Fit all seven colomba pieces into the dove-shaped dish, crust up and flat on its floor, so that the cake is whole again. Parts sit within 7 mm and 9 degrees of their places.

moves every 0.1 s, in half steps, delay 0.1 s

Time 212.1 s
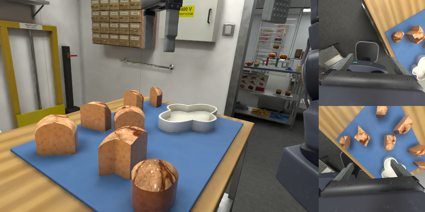C518 R500506360500600500461500592110e577430367 L533496282500600500460500592110e602430246

hold
hold
hold
hold
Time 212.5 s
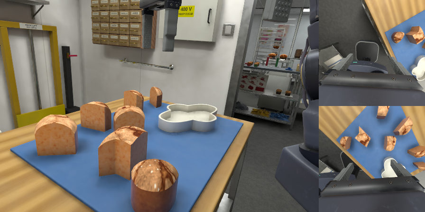C518 R500506360500600500460500592110e576430367 L533496281500600500460500592110e602430246

R503512484500504500460 L515498487
R506526466500508500460 L530498470
R506540445500514500460 L541498455
R508554433500518500460 L545500451
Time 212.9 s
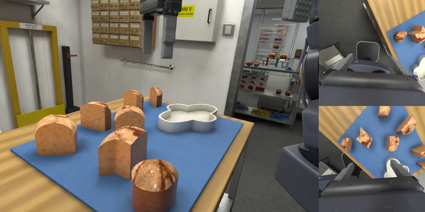C518 R500511356500600500464500593101e575430366 L536496278500600500460500592110e605429244

R507560427500520500469 L539500459
R507560427500520502500 L528498472
R507562425500520502500 L517498485
R507562425500520500500
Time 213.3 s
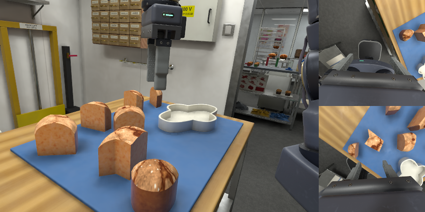C518 R501524340500600500478500598063e569430361 L543496270500600500460500592110e614428238

R505564427500520500500
R505564427500520500500
R506560433498518502500
R506556441498516502500
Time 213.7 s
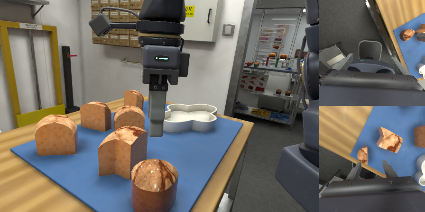C518 R502538324501600501493499600063e560431351 L544496270500600500460500592110e614428238

R505544460500512500500
R502530476500506500500
R503516488
hold
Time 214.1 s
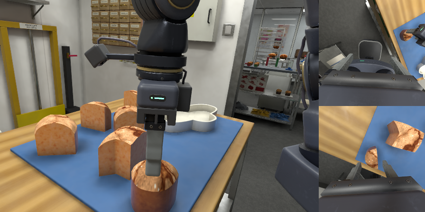C518 R503547316500600501501499600063e553434342 L544496270500600500460500592110e614427238

hold
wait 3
L504498498
R502496500
hold
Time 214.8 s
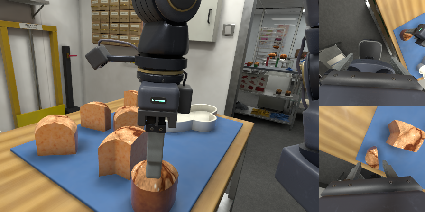C518 R503547316500600500501500600063e553434342 L544496270500600500460500592110e615427238

hold
hold
R504520500
R504542500
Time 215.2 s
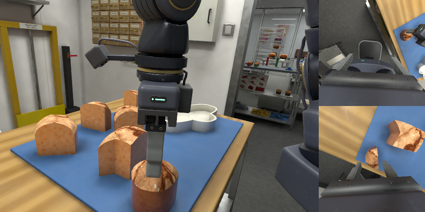C518 R503547316500600500501500600063e553434342 L544496270500600500460500592110e615427237

R504546500
R502538500
R502534500
R502528500
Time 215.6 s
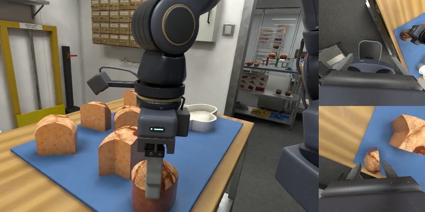C518 R503557316500600500501500600063e548437338 L544496270500600500460500592110e615427237

R502526500
R502520500
R504512500
hold
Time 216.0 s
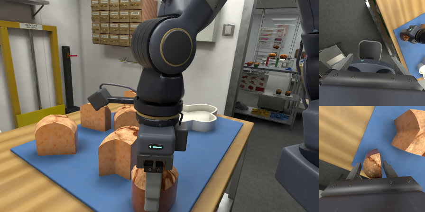C518 R503563316500600500500500600063e544439336 L544496270500600500460500592110e615427237

hold
R500498500500500500478
hold
hold
hold
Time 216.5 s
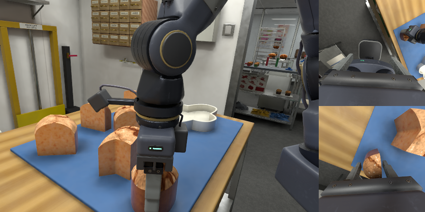C518 R503563316500600500501500600061e544440335 L544496270500600500460500592110e615427237

hold
hold
hold
hold
R504474502
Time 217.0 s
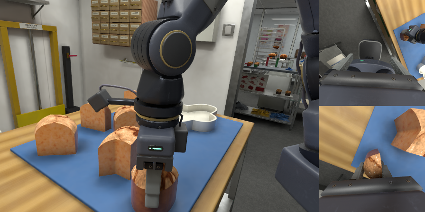C518 R503563316501600500501500600043e544440335 L544496270500600500460500592110e615427237

R504448504500502502500
R505422514500504502500
R506408528500506500500
R509412551500512498500
